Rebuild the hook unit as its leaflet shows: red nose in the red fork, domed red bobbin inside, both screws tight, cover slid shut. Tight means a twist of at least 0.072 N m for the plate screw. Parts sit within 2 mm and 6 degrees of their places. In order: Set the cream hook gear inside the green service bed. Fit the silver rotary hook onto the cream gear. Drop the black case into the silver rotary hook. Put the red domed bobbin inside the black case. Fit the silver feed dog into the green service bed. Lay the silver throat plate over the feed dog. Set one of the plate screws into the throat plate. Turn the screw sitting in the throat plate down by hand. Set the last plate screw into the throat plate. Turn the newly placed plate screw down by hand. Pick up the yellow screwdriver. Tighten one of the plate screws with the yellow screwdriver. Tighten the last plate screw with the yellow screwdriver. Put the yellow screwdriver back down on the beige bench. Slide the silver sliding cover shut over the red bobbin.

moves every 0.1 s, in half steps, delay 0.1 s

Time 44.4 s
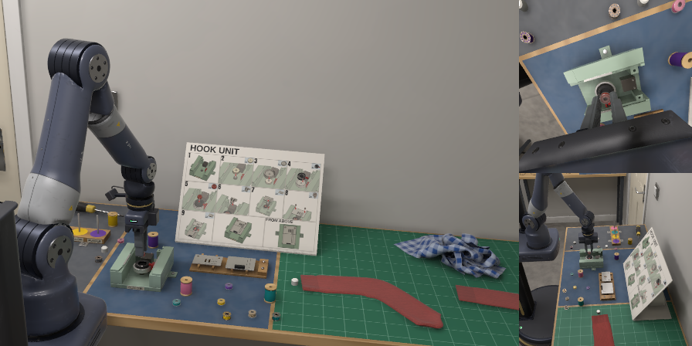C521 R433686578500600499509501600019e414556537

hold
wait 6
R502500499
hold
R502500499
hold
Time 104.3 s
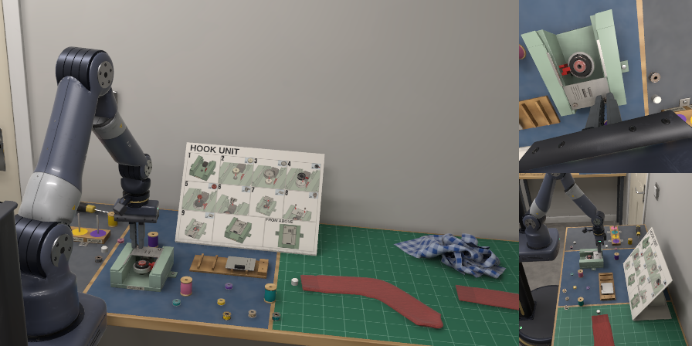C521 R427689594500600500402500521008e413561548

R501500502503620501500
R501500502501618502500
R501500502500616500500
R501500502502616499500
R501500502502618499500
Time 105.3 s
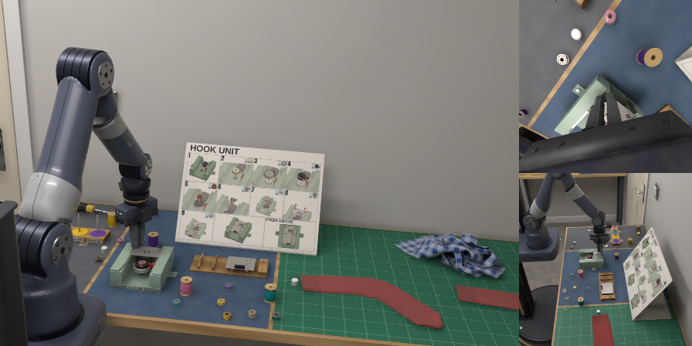C521 R427689595499600500576501565008e413562548

R504500498500618500500
R504500498502610499500
R502500499500570500500
R502500499500524500500
hold
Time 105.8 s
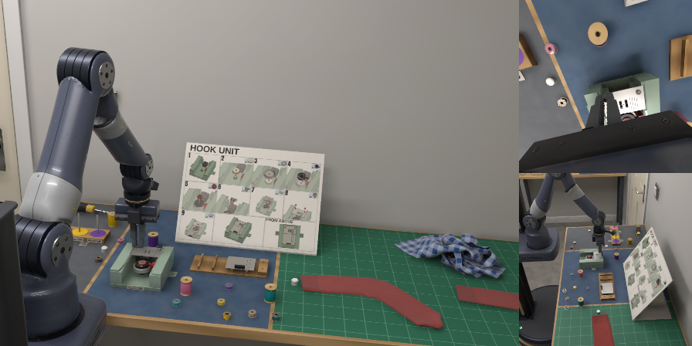C521 R427689595499600500600501495008e413562548

hold
R502500499500500500510
R502500499500500500507
hold
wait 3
R499498498500490500500
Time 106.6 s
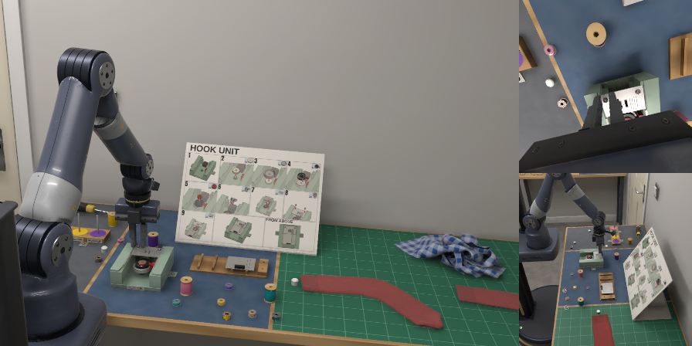C521 R428689596499600500600501495015e413562548

R500500496500450500500
R500500496500408500500
R500500496499386498500
R499500498499382498500
R499500498500380500500
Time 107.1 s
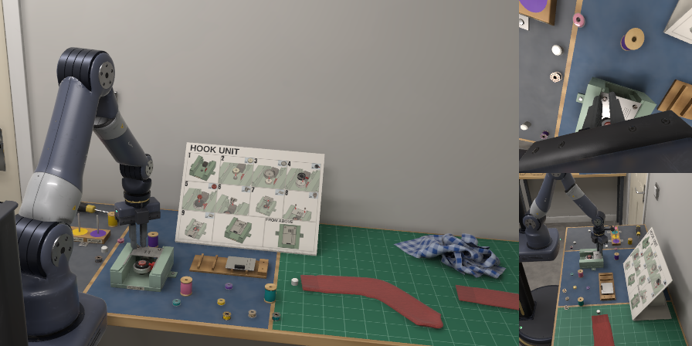C521 R428689595500600500573500568015e413562548

R501500497500380500500
R501500497500384500500
R502500499499384498500
R502500499499382498500
R499500498500382500500
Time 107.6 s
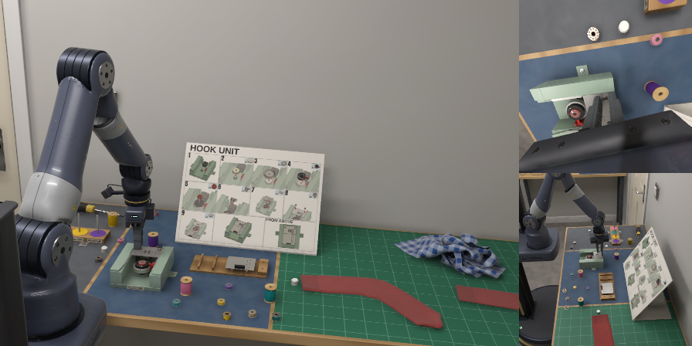C521 R428689595500600500471500596015e413562548

R499500498500382500500
R499500498499382498500
R500500500499382498500
R499500498497382499500
R501500497499382498500
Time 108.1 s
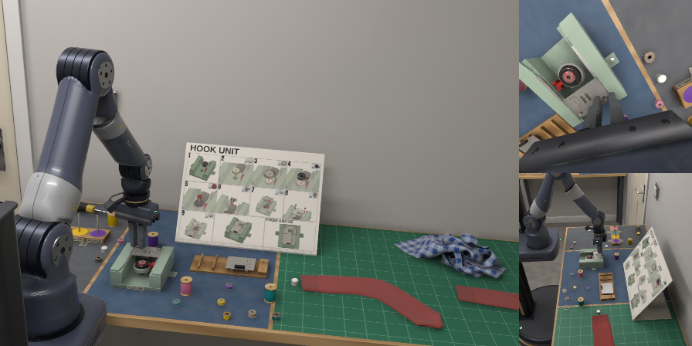C521 R427689595500600500402500518015e413562548

R501500497500382500500
R501500497500380500500
R502500499499380498500
R502500499499384498500
R500500500499382498500
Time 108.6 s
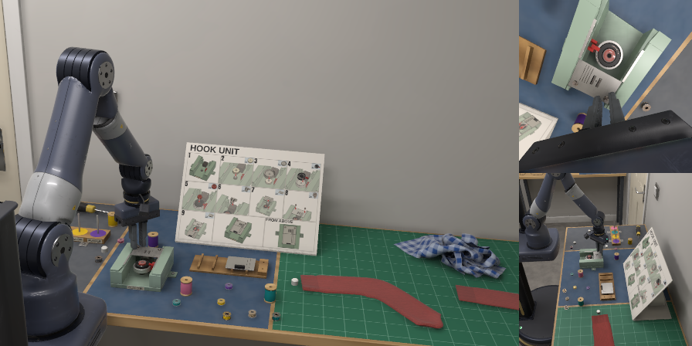C521 R428689595500600500441500419015e413562548

R502500499500384500500
R501500497500382500500
R501500497499382498500
R499500498499380498500
R500500500500382500500
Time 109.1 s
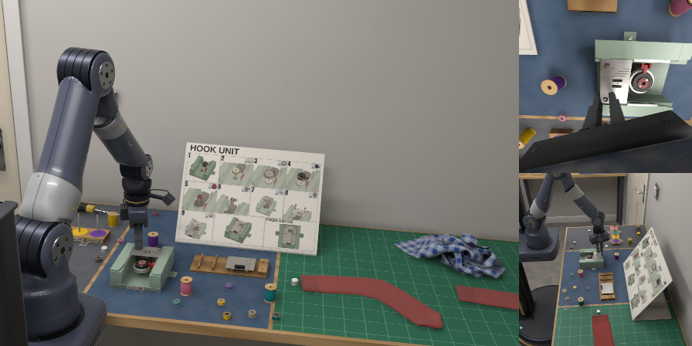C521 R428689595500600500545500411015e413562548

R500500500500390500485
R499500498500432500500
R499500498500476500500
hold
R501500497500508500500
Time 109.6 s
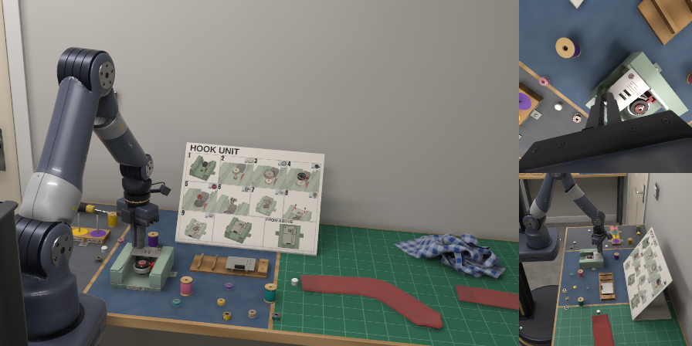C521 R428689595500600500584500446008e413562548

R501500497500550500500
R501500497500594500500
R499500498500616500500
R499500498500618500500
R499500498501618502500
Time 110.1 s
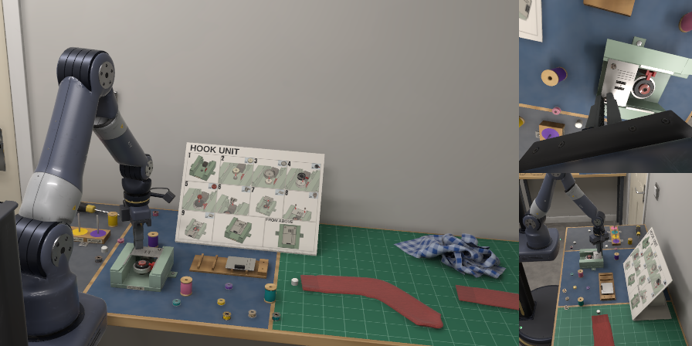C521 R428689595500600500520500402008e413562548

R499500498501618502500
R500500500501618502500
R500500500500618500500
R500500500500618500500
R500500500501618502500
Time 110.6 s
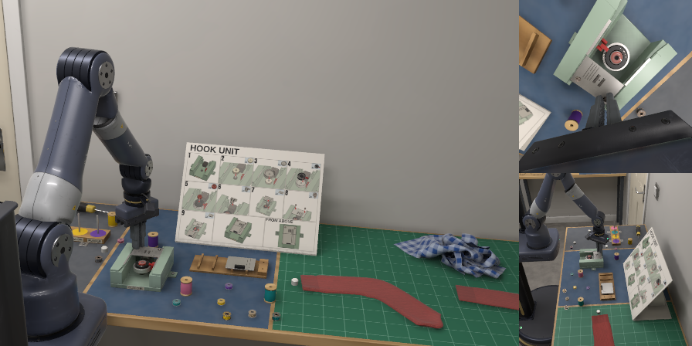C521 R428689595500600500421500439008e413562548

R500500500503616501500
R501500502502618499500
R501500502500620500500
R501500502501618502500
R501500502503616501500
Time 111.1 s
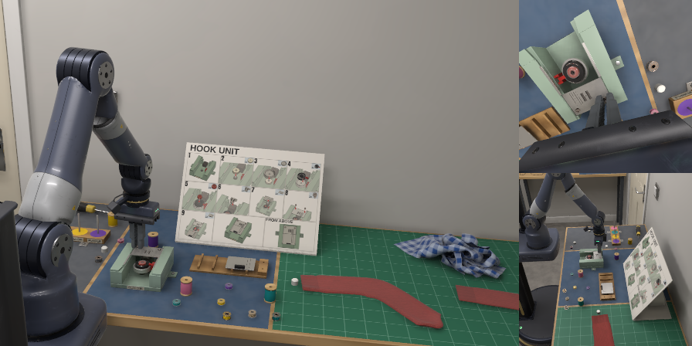C521 R427689595500600499410500544008e413562548

R503500501502616499500
R503500501502620499500
R503500501502618499500
R503500501503618501500
R503500501503616501500
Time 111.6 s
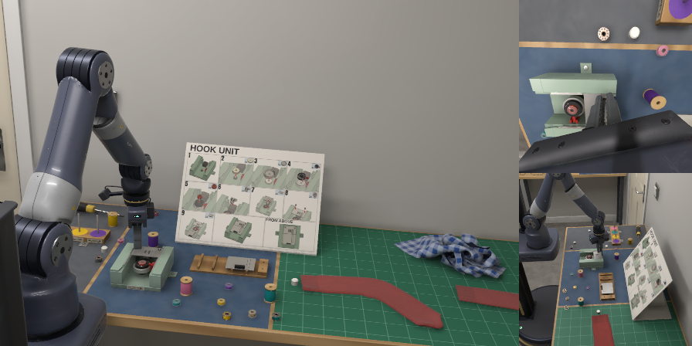C521 R427689595500600500498500600008e413562548

R504500498502620499500
R504500498500618500500
R504500498500618500500
R502500499500618500500
R502500499500616500500
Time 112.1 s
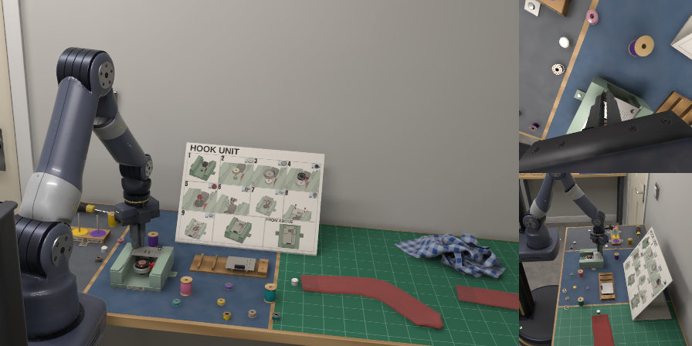C521 R427689595500600500589500546008e413562548

R502500499500608500500
R501500497502570499500
R501500497502526499500
hold
hold
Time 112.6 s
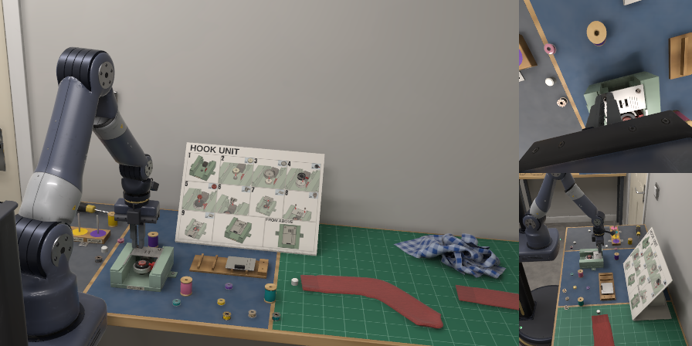C521 R427689595500600501600500495008e413562548

R501500497500500500510
R501500497500500500507
hold
hold
R500500500500474500500
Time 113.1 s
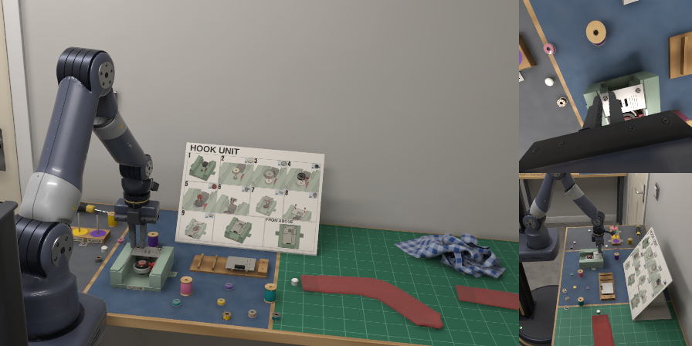C521 R428689595500600501600500495015e413562548

R500500500499426498500
R502500499499394498500
R501500497500384500500
R501500497500382500500
R501500497499380498500
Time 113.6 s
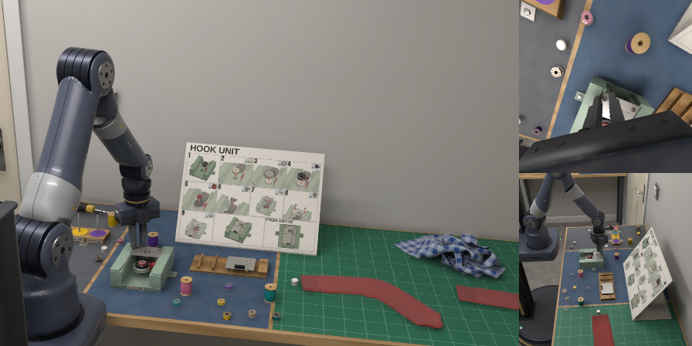C521 R427689595500600500565500576015e413562548

R502500499499382498500
R500500500499384498500
R500500500500382500500
R499500498500382500500
R501500497499382498500
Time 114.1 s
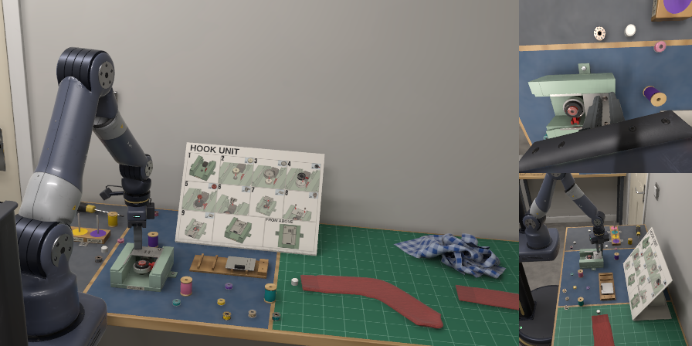C521 R428689595500600501461499592015e413562548

R501500497499382498500
R499500498499384498500
R500500500499384498500
R500500500497382499500
R501500497498382501500
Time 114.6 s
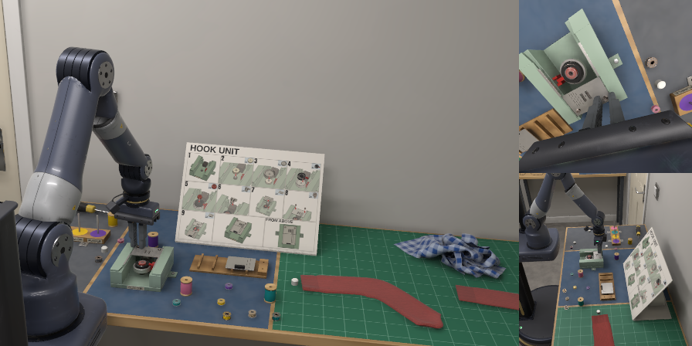C521 R428689595500600500400500506015e413562548

R501500497500382500500
R501500497499382498500
R500500500499382498500
R500500500500382500500
R502500499500382500500
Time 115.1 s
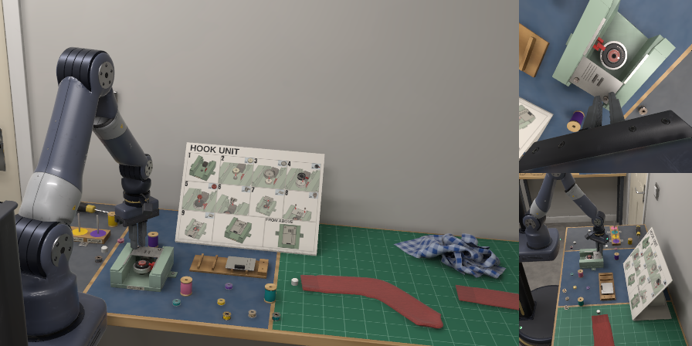C521 R427689595500600500449500414015e413562548

R501500497499382498500
R501500497499384498500
R502500499500384500500
R500500500500380500500
R499500498500380500500
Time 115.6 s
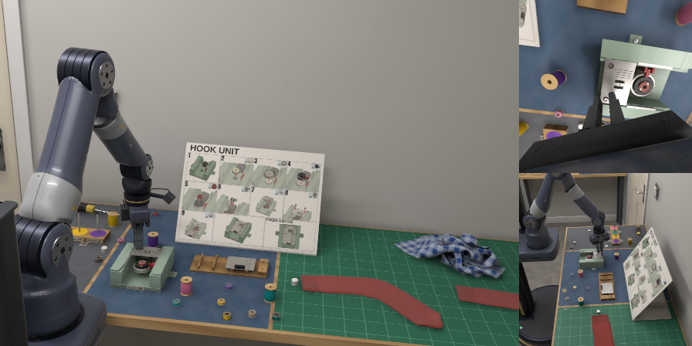C521 R428689595500600500554500416015e413562548

R499500498502408499485
R502500499502454499500
hold
hold
R501500497500528500500
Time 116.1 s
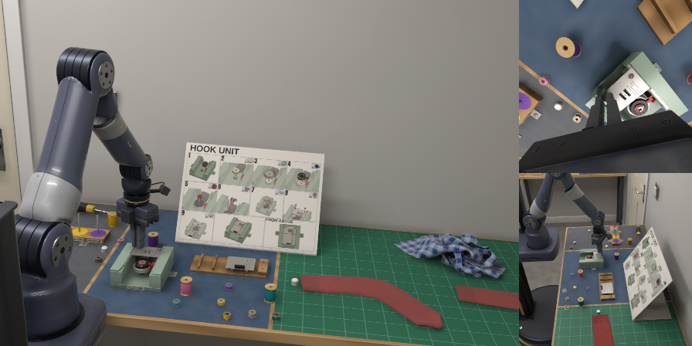C521 R428689595500600500584500446008e413562548

R501500497500574500500
R501500497500608500500
R499500498500616500500
R500500500501616502500
R500500500501620502500
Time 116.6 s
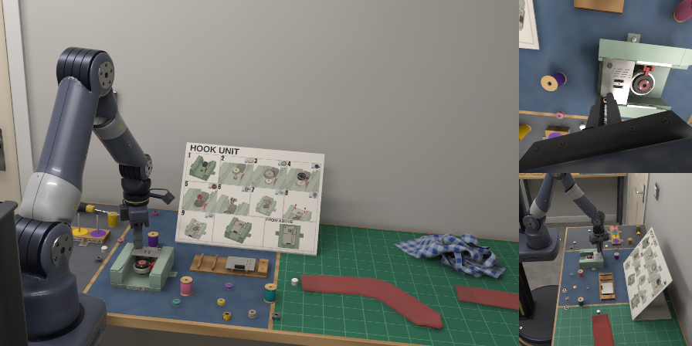C521 R428689595500600500509500400008e413562548

R500500500501618502500
R500500500500618500500
R500500500501618502500
R500500500501618502500
R500500500503616501500
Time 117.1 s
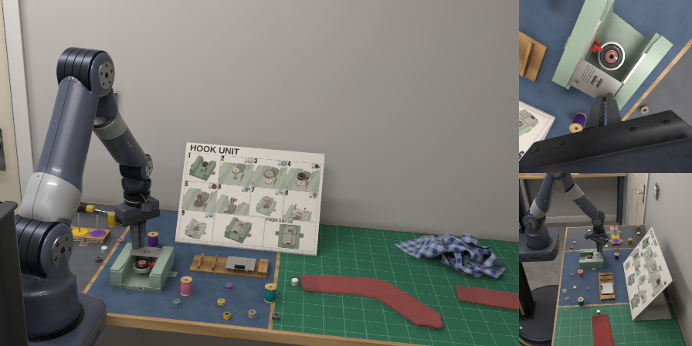C521 R428689595500600500415500448007e413562548

R501500502502618499500
R501500502500618500500
R501500502501618502500
R501500502503616501500
R503500501502618499500
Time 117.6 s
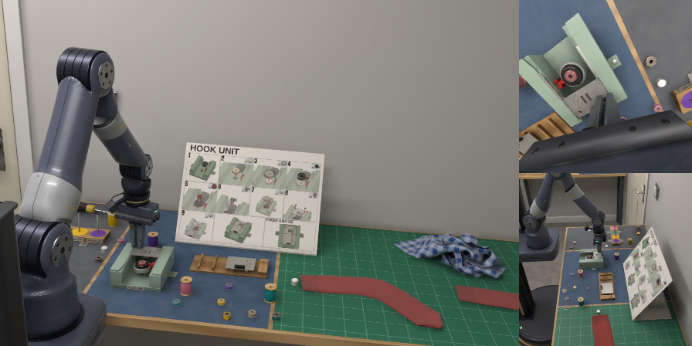C521 R427689595500600500415500553007e413562548

R503500501502618499500
R503500501502618499500
R503500501502618499500
R503500501503618501500
R504500500503618501500
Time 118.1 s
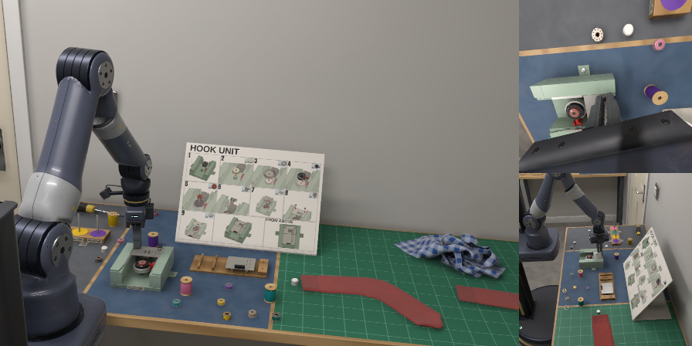C521 R427689595500600500510500600007e413562548

R504500498500616500500
R504500498500618500500
R504500498500618500500
R504500498500618500500
R504500498500618500500
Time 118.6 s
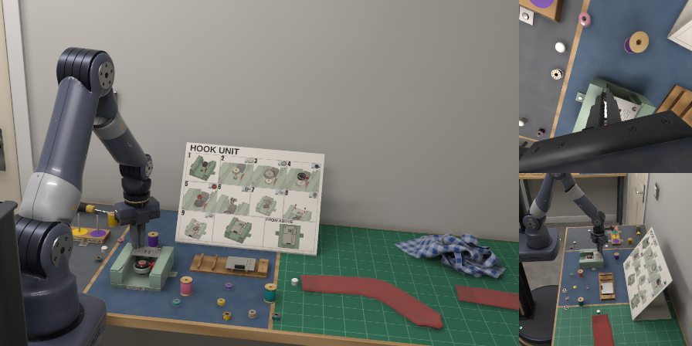C521 R427689595499600500593500536007e413562548

R501500497500592500500
R501500497500546500500
hold
hold
R501500497500500500510
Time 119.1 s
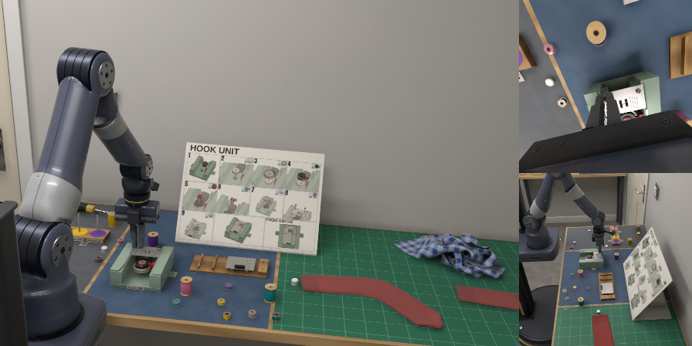C521 R427689595500600500600500495007e413562548

R501500497500500500507
hold
hold
R500500500499492498500
R500500500499450498500
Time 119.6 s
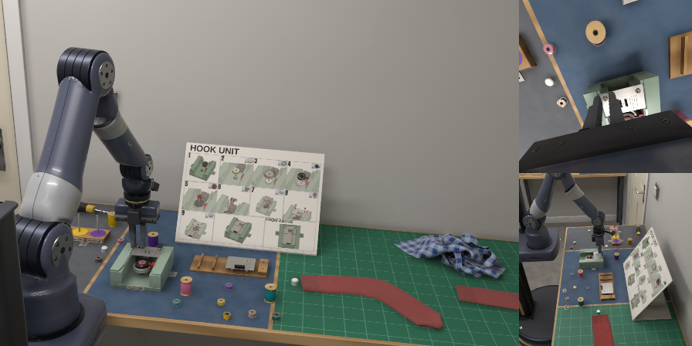C521 R428689595500600500600500497014e413562548

R501500497500406500500
R501500497500386500500
R501500497500382500500
R499500498500382500500
R501500497500382500500
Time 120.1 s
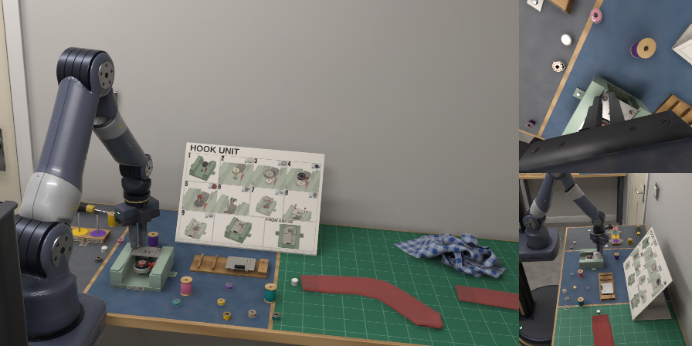C521 R427689595500600500556500583014e413562548

R502500499499382498500
R502500499499382498500
R500500500500384500500
R499500498500384500500
R499500498500384500500
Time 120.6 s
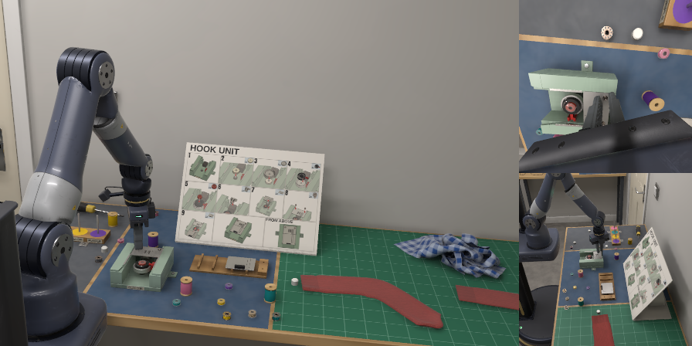C521 R428689595500600500451500587015e413562548

R499500498500382500500
R502500499499382498500
R501500497499382498500
R499500498499382498500
R499500498499384498500
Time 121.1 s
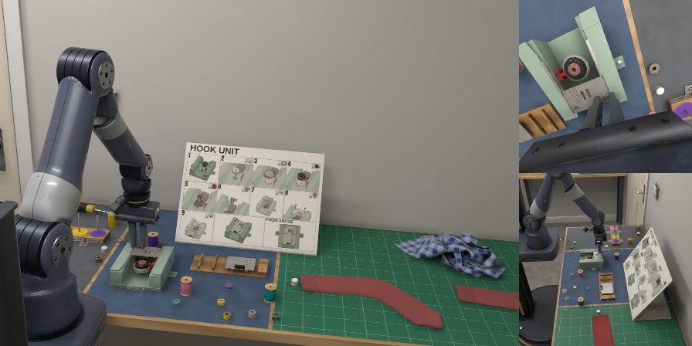C521 R427689595500600500400500495015e413562548

R502500499500382500500
R502500499500382500500
R502500499499384498500
R501500497499382498500
R501500497499384498500
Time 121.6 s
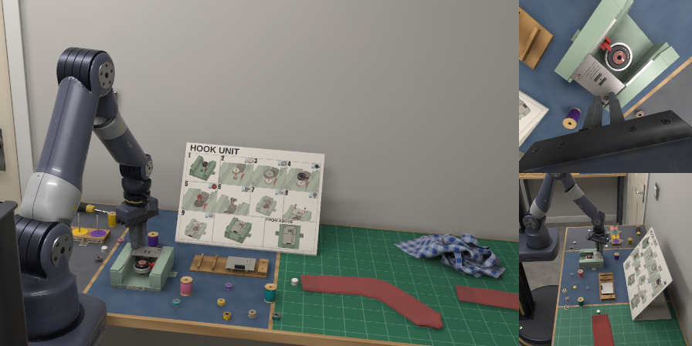C521 R428689595500600500460500408014e413562548

R502500499499384498500
R500500500500382500500
R499500498500382500500
R499500498500382500500
R500500500500392500485
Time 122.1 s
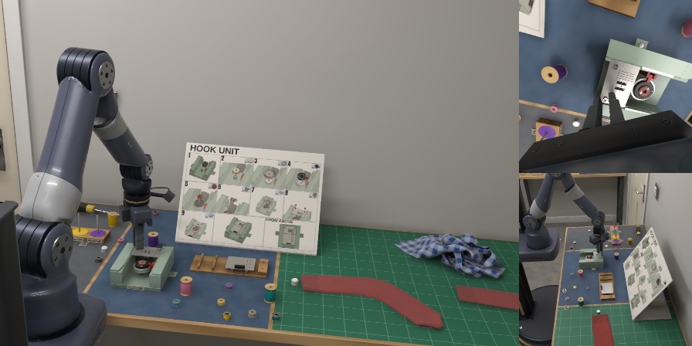C521 R428689595500600500564500423014e413562548

R500500500500432500500
hold
hold
R501500497500508500500
R501500497500548500500
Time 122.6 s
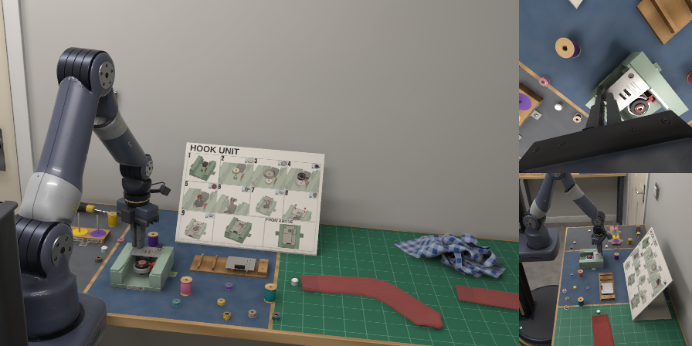C521 R428689595500600500583500444008e413562548

R501500497500594500500
R501500497500614500500
R499500498500616500500
R499500498500616500500
R500500500501618502500
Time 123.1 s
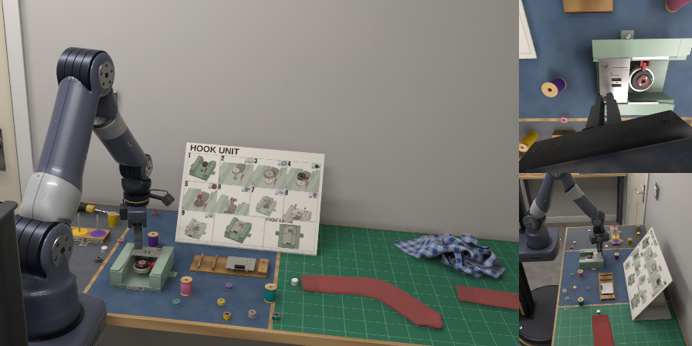C521 R428689595500600500498500400008e413562548

R500500500501618502500
R500500500500618500500
R500500500500620500500
R500500500503618501500
R501500502503618501500
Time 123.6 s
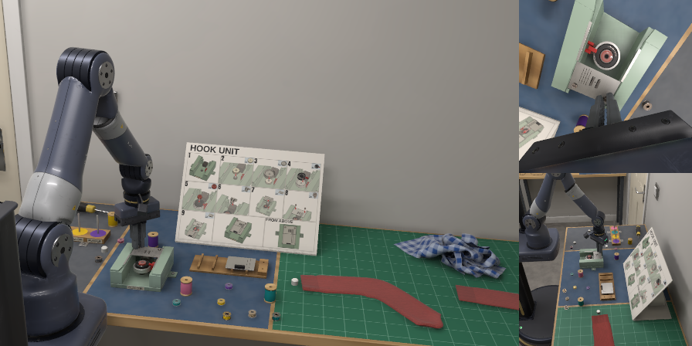C521 R428689595500600500409500458008e413562548

R501500502501618502500
R501500502501618502500
R501500502502616499500
R501500502502620499500
R503500501502620499500
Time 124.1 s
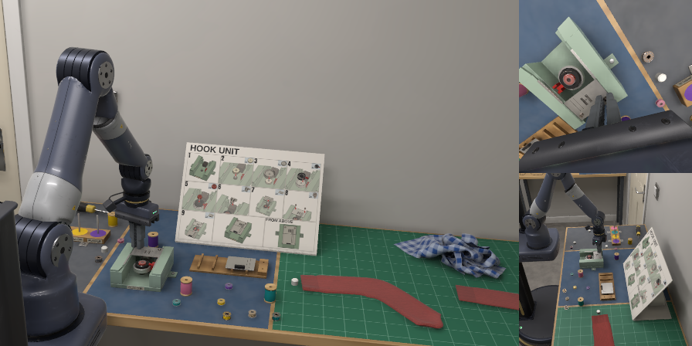C521 R427689595500600500421500562008e413562548

R503500501503618501500
R503500501503616501500
R503500501500618500500
R504500500500618500500
R504500500502618499500
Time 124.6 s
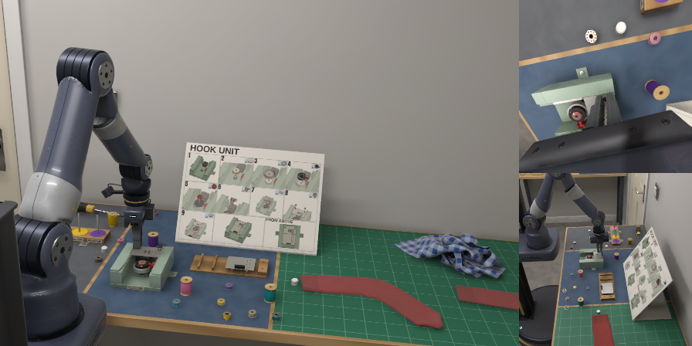C521 R427689595499600500520500598008e413562548

R504500498502620499500
R504500498500618500500
R504500498500618500500
R504500498500618500500
R503500496500608500500
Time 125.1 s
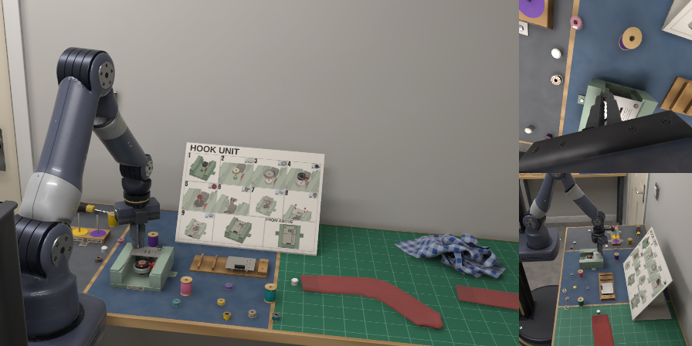C521 R427689595499600500597501526008e413562548

R501500497500570500500
hold
R501500497499504498500
hold
hold
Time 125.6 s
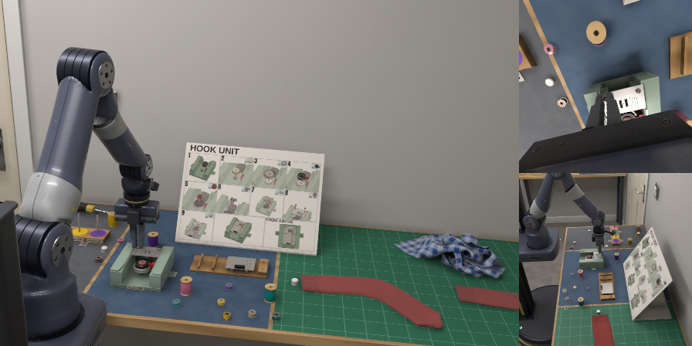C521 R427689595500600500600500495008e413562548

R501500497500500500510
R501500497500500500508
hold
hold
R500498500
R500486500
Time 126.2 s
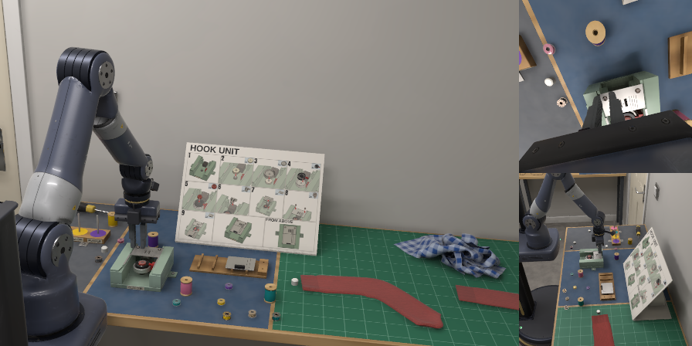C521 R428689595500600500600500495016e413562548

R496470502500498500530
R488450512500494500500
R474438528500486500500
R448450554500468500500
R427470575500450500500
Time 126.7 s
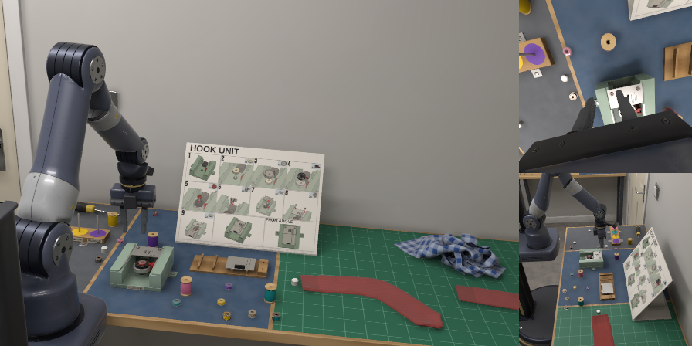C521 R421677601500600500600500508046e408559544

R419484586500444500500
R417488589500444500500
R417488587500446500500
R416488587501446502500
R416488587501446502500
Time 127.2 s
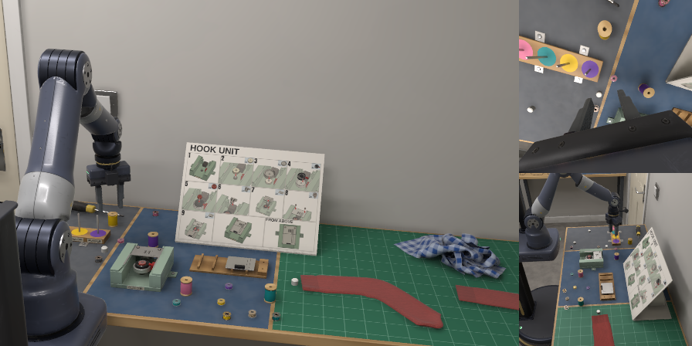C521 R398674625500600500582500557046e399566556

R417490589500446500500
R417490589500446500500
R417488587501446502500
R419488586503446501500
R421494585503448501500
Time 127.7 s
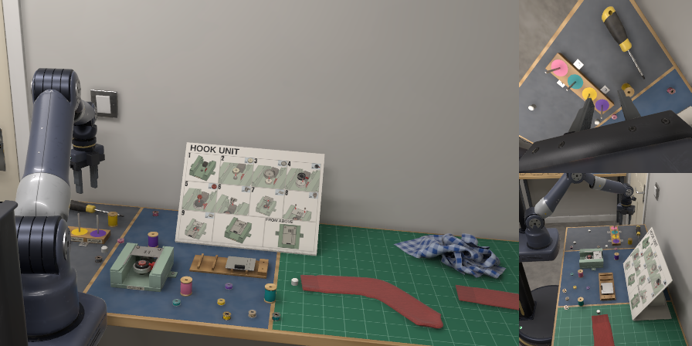C521 R375671649500600500543500590046e388581572

R435524576504462500500
R452554566506476499500
R467552565512488497500
R472532567516496497500
R480516554517502498500
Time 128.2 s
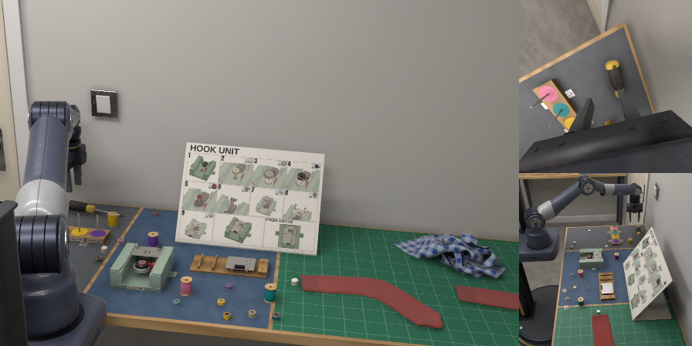C521 R361681669502600507523493597046e380604584

R489510537511502499500
R495504518506500499500
hold
hold
hold
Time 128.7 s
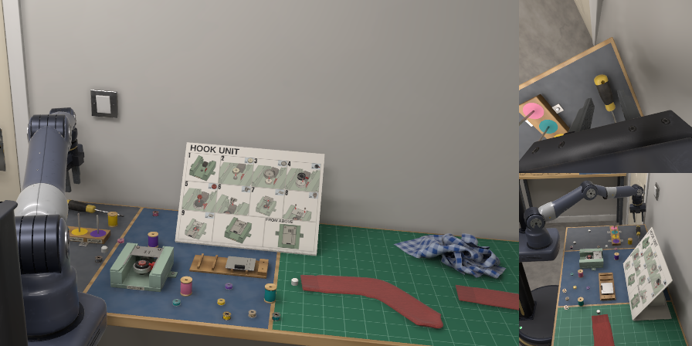C521 R359682674503599512523488597046e378609586

hold
hold
hold
R504496498
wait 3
R503510496
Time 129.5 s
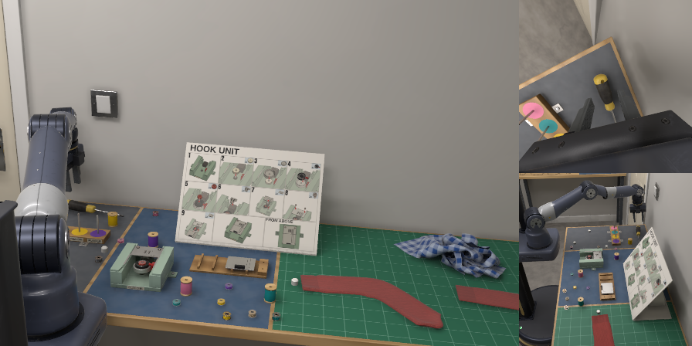C521 R359682674503599512523488596046e378609586

R503526496498500501500
R505546497496498502500
R506558499496498502500
R506558499
R504552500498500501500
